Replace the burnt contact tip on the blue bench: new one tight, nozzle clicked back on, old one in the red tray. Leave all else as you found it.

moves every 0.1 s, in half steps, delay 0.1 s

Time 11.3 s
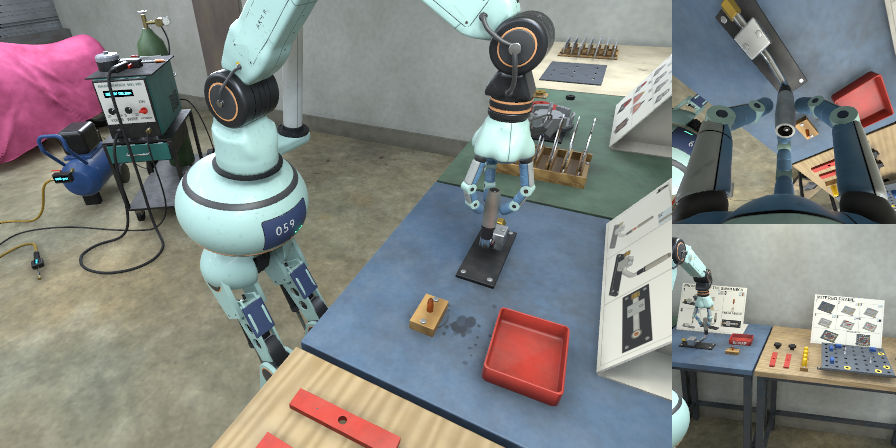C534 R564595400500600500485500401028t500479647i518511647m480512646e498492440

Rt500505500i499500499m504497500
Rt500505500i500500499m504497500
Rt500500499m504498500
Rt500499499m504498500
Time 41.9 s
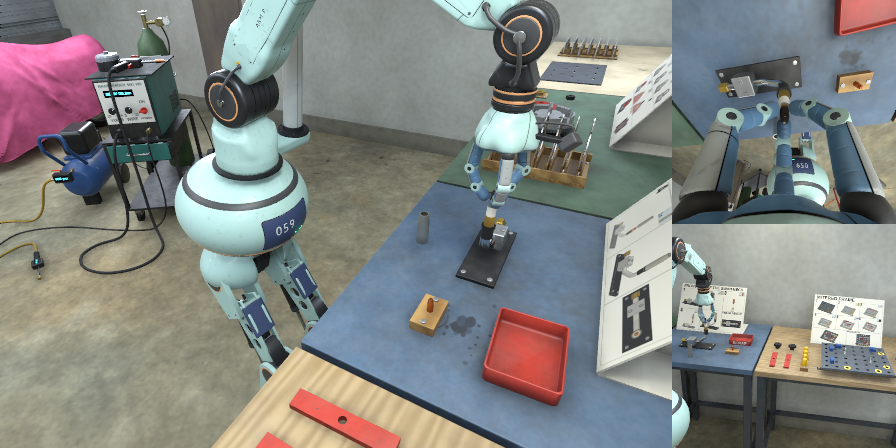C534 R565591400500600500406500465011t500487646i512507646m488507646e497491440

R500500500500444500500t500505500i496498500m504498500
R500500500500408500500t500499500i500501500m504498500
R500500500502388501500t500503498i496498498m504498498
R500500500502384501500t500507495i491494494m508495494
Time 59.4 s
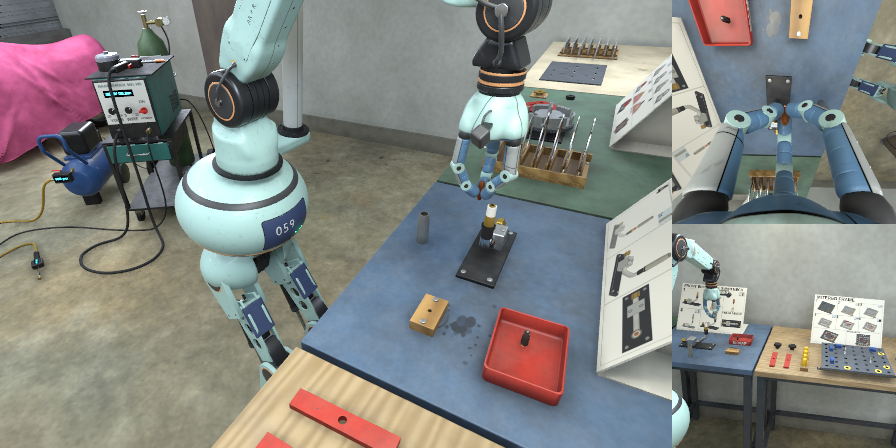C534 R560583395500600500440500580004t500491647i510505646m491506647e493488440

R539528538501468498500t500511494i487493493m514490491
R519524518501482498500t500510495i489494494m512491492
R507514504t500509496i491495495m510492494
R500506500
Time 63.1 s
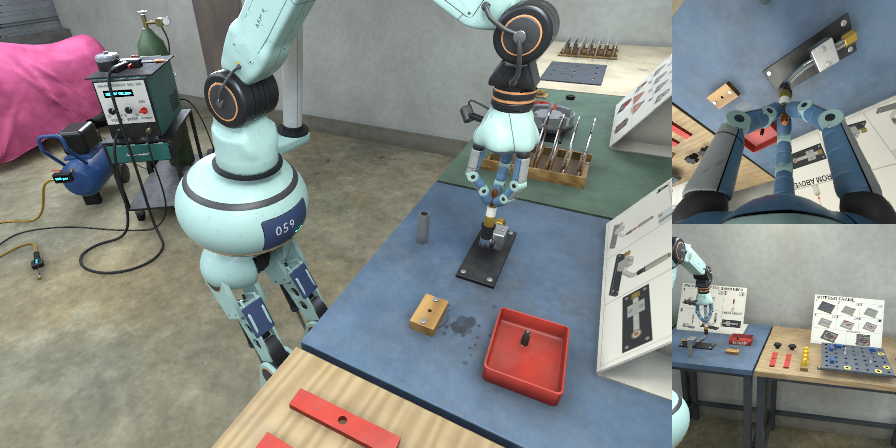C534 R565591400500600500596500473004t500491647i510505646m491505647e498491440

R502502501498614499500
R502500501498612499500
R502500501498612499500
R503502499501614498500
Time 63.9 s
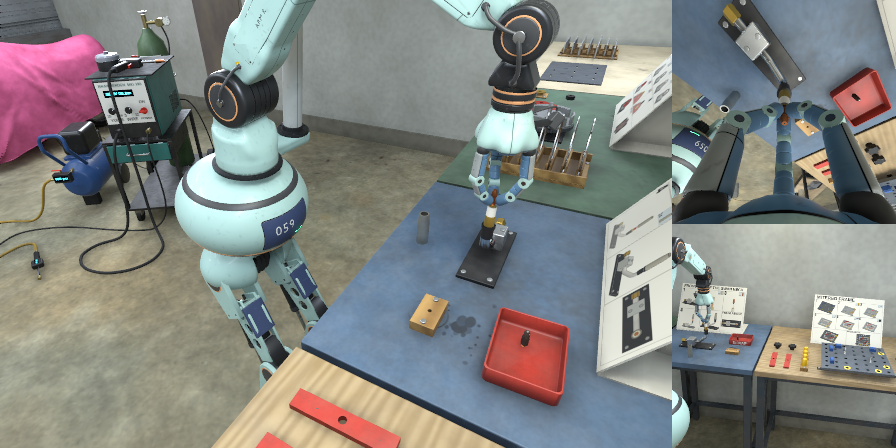C534 R565591400500600500462500408004t500491647i510505646m491505647e497491440

R500500500500612500500
R500500500500610500500
R500500500498610499500
R500500500498612499500
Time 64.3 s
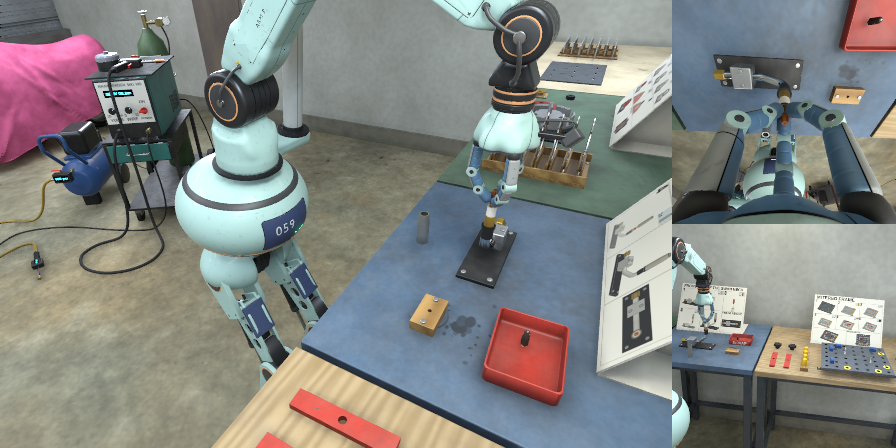C534 R565591400500600500406500467004t500491647i510505646m491505647e497491440

R500500500500610500500
R500500500500604500500
R499500502500568500500
R499500502
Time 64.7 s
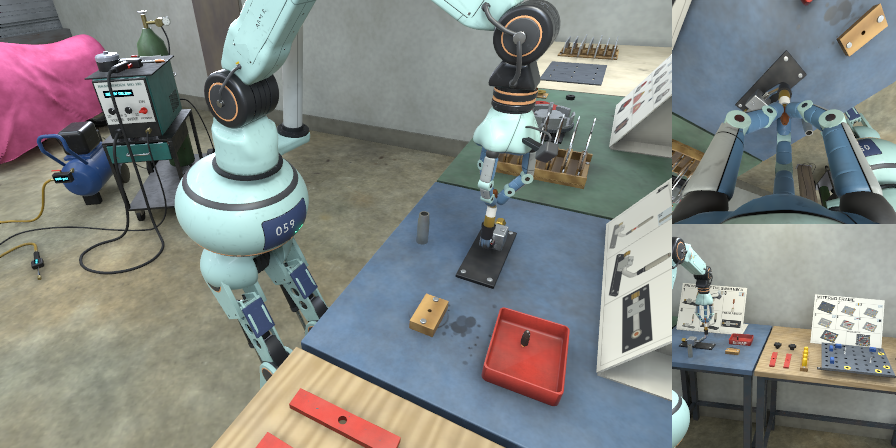C534 R565591400500600500406500534004t500491647i510505646m491505647e497491440

hold
hold
Rt500507497i494496497m507495496
R499500502500494500500t500501500i499500500m501500500
R499500502500486500500t500498500i502501500m498501500
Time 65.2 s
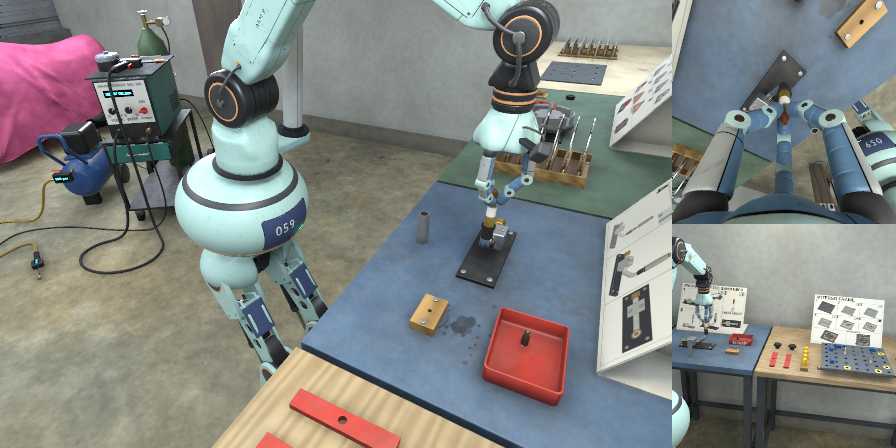C534 R565591400500600500406500534006t500490648i511505647m491505647e497491440

R500502500499474502500t500496500i503502500m496502500
R500502500499438502500t500492499i506504499m494503499
R500500500500400500500t500493499i505504500
R500498500502384501500t500497499i501501500m497502500
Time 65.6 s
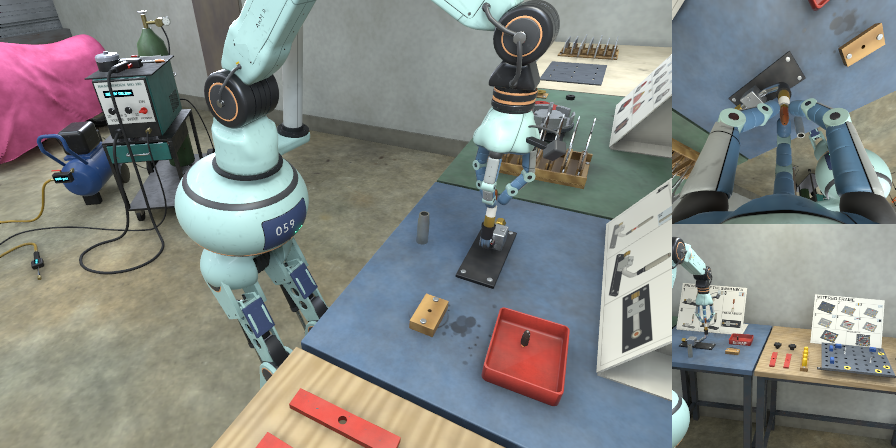C534 R565591400500600500400500490018t500483647i515509646m486508647e497491440

R500500500502380501500
R500500500502380501500
R500500500500382500500
R500500500501378498500
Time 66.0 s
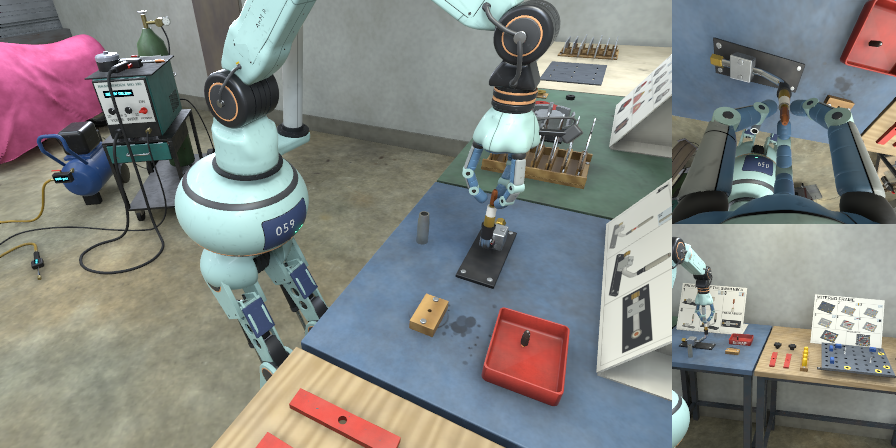C534 R565591400500600499446500416018t500482647i514508646m485509647e497491440

R500500500502382501500
R500500500502380501500
R500500500502380501500
R500500500500378500500
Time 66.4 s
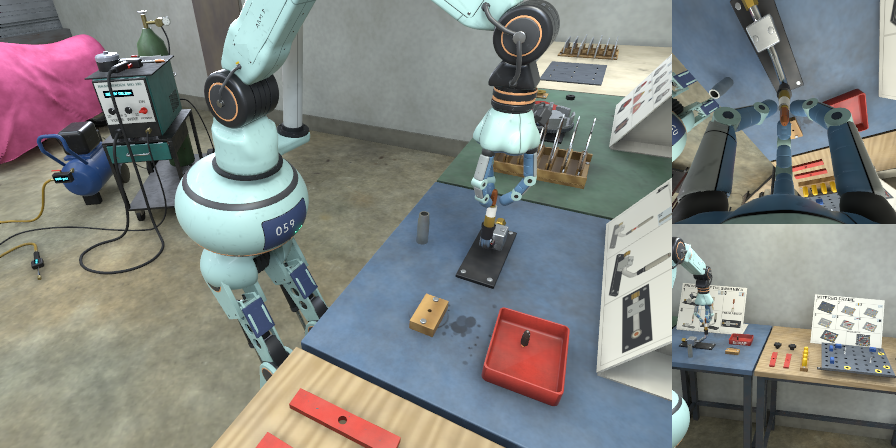C534 R565591400500600500531500405018t500482647i514508646m485509647e497491440

R500500500500380500500
R500500500502378501500
R500500500502380501500
R500500500500378500500
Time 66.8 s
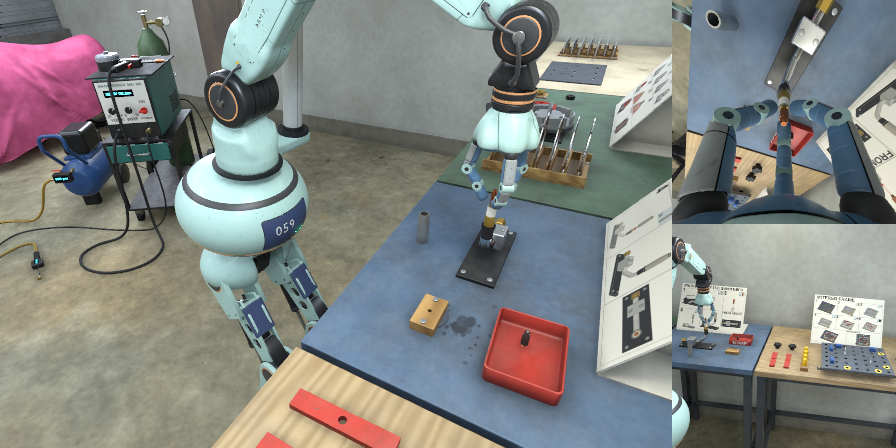C534 R565591400500600500597500477018t500482647i514508646m485509647e497491440

R500498500500382500500
R500498500500382500500
R500500500502382501500
R500500500501380503500
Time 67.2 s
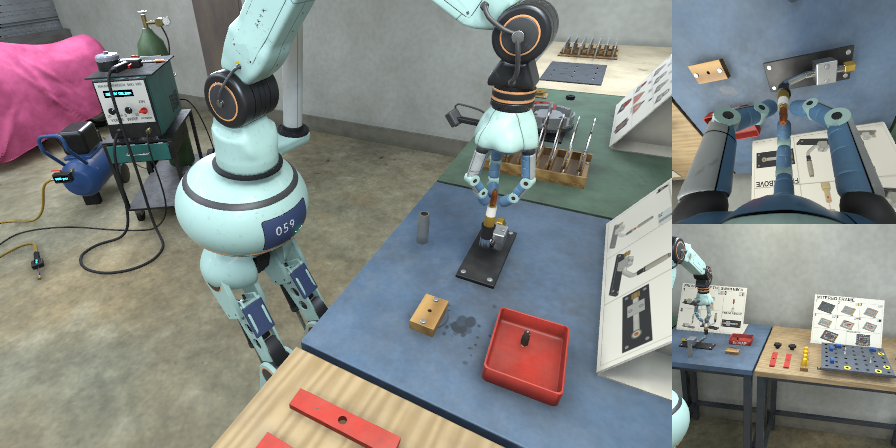C534 R565591400500600500586499551018t500482647i514508646m485509647e497491440

R500500500499378502500
R500500500500378500500
R500500500502386501500
R500500500500410500500
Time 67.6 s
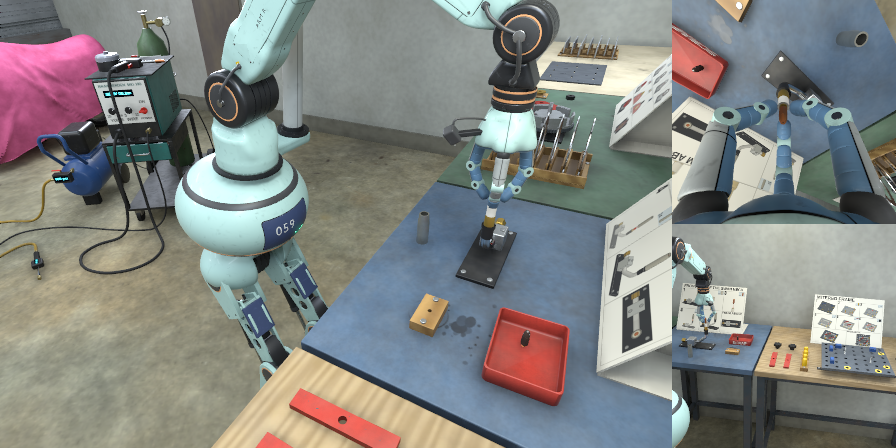C534 R565591400500600500515500599018t500482647i514508646m485509647e497491440

R500500500500436500500
R500500500500466500500
hold
R500500500500498500500
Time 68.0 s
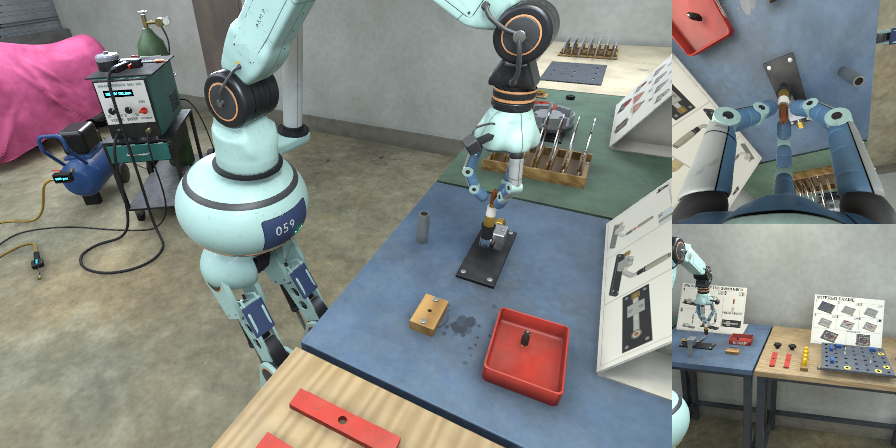C534 R565591400500600500485500599018t500482647i514508646m485509647e497491440

hold
hold
R500500500500504500500t500505500i497498501m505497500
R500500500500508500500
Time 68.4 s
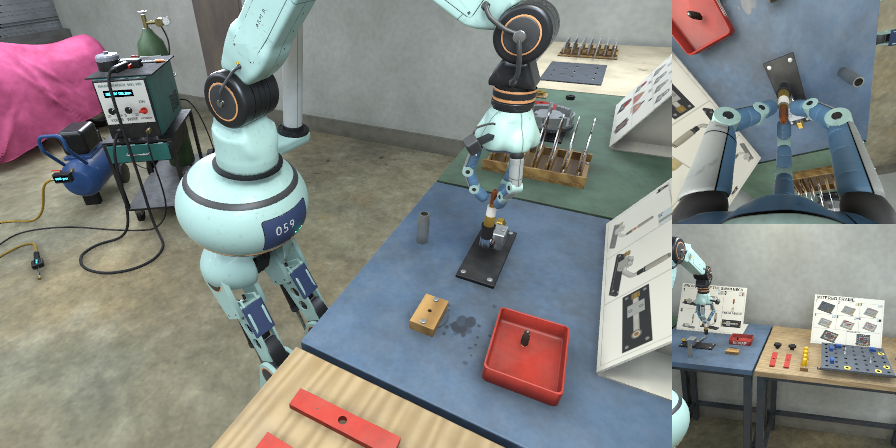C534 R565591400500600500485500599017t500483647i514508646m486508647e497491440

R500500500500510500500t500505500i496498500m505497499
R500500500500520500500t500505500i495497500m506497500
R500500500500556500500t500505500i495497500m505497500
R500502500500592500500t500501499i499499499m501499499
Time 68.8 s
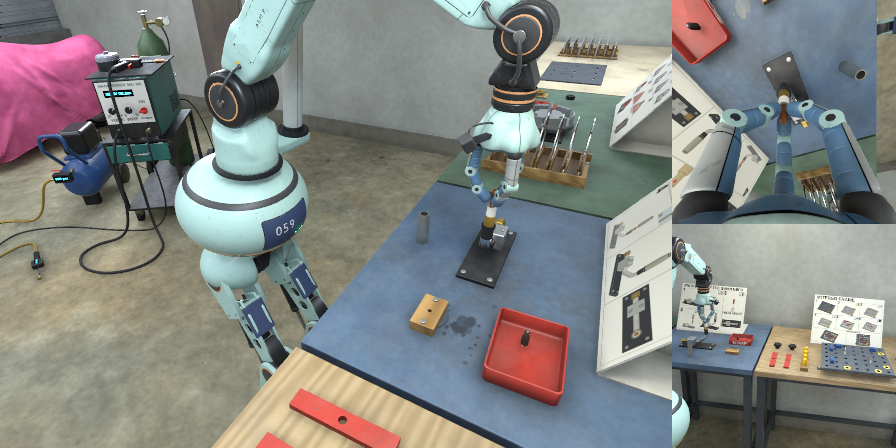C534 R565591400500600500507500600007t500488648i510506648m491506648e497491440

R500502500500610500500t500505497i493497496m506496496
R500502500498614499500t500509494i489494492m511493492
R500500500498616499500t500512494i486492491m514492491
R500500500500614500500
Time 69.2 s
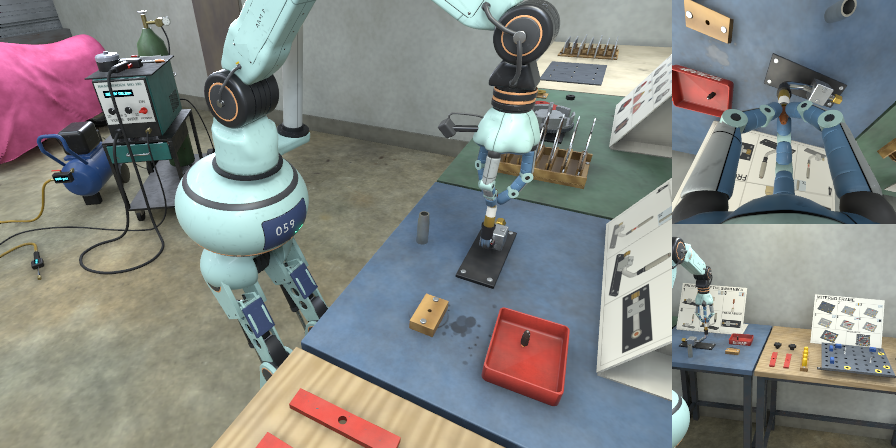C534 R565591400500600500579500561005t500489646i509505646m491505646e497491440

R500500500500614500500i487493492
R499500502498616499500
R499500502498616499500m513492492
R500500500501616498500
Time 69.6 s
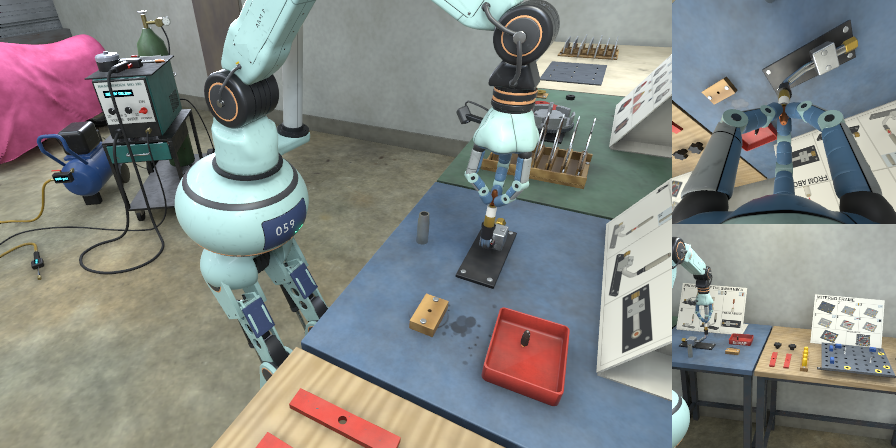C534 R565591400500600499598500481004t500490646i509506646m491505646e497491440

R500500500501616498500
R500500500500616500500
R502500501500614500500
R502500501498614499500
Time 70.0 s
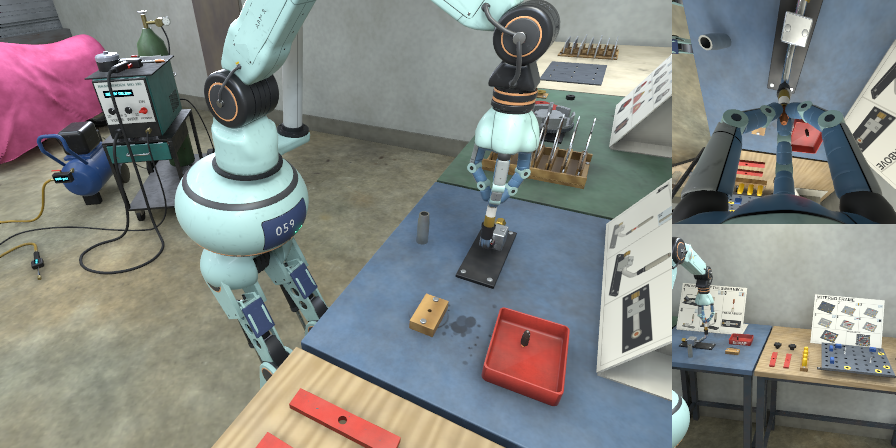C534 R565591400500600500550500413004t500490646i509505646m491505646e498492440

R500500500498616499500
R500500500498616499500
R500500500500618500500
R502498501500614500500
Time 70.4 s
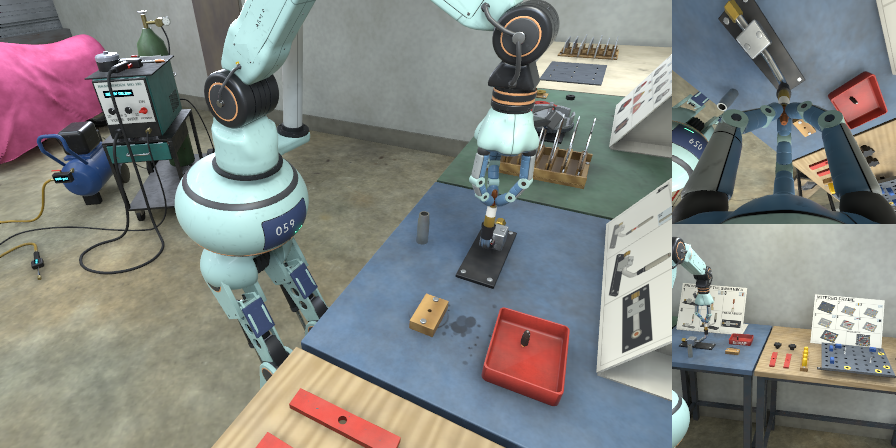C534 R565591400500600500466500406004t500490646i509505646m491505646e497491440

R500500500498616499500
R500500500498614499500
R500500500498616499500
R500500500500614500500
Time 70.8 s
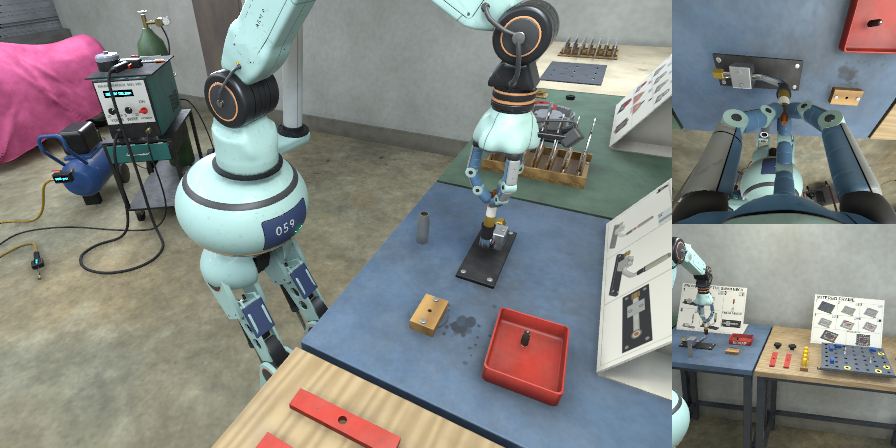C534 R565591400500600500407500464004t500490646i509505646m491505646e497491440

R500498500500616500500t500510495i488492492m513491491
R500500500500606500500
R500500500498566499500
hold
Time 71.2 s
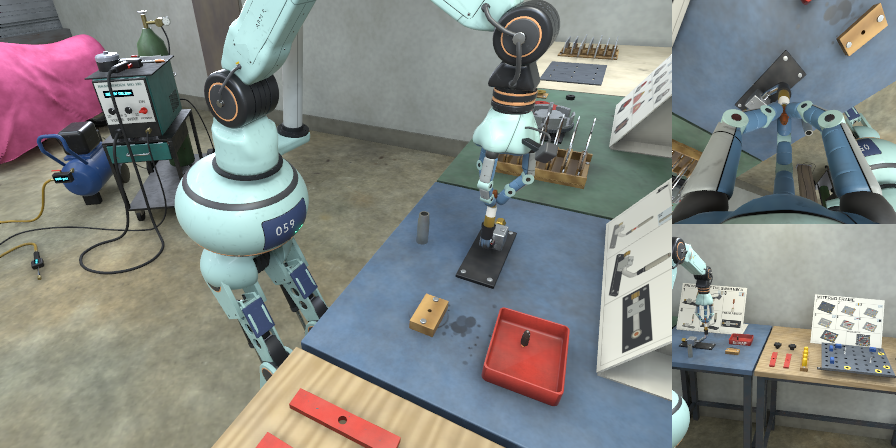C534 R565591400500600500406500535004t500490646i509505646m492505646e497491440

hold
hold
R500498500500498500500t500505497i493496496m507495496
R500498500500494500500t500499500i500499500m501500500
R500500500500486500500t500498500i502501500m498501500
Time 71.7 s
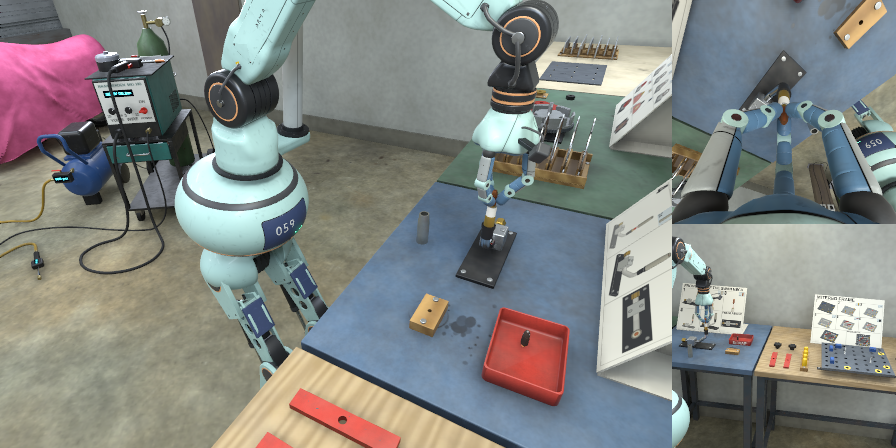C534 R565591400500600500406500535005t500489646i509505646m491505646e497491440

R500500500500474500500t500496500i503502500m497502500
R500500500502438501500t500495500i504503500m495503500
R500500500502402501500i504502500
R500500500500386500500t500498500
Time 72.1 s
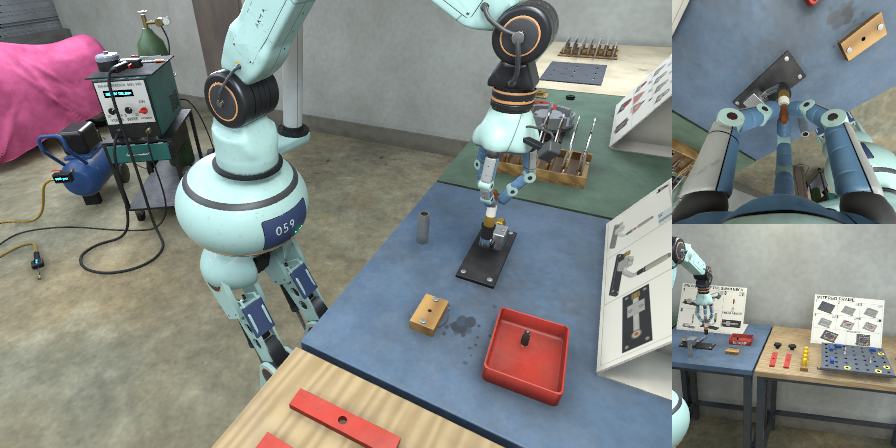C534 R565591400500600500401500489016t500483647i513508647m487508647e497491440

R500500500500382500500
R500500500500380500500
R500500500502378501500
R500500500502382501500
